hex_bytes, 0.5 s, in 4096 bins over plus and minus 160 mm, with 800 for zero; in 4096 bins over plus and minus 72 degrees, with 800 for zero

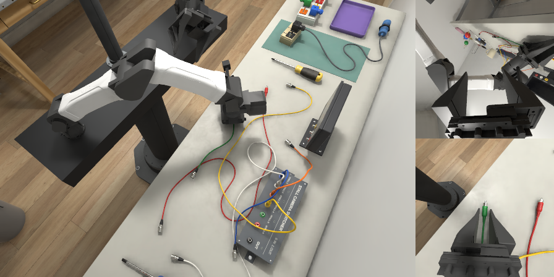R 53 696 536, 5 83 56, 100 -8 2, 21. L -88 529 570, -2 31 -95, 78 60 18, 75. Camera 1511, -4 88 47, 100 4 0

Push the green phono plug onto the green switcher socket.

8018048017FE8077FDFE6800800800800800800000
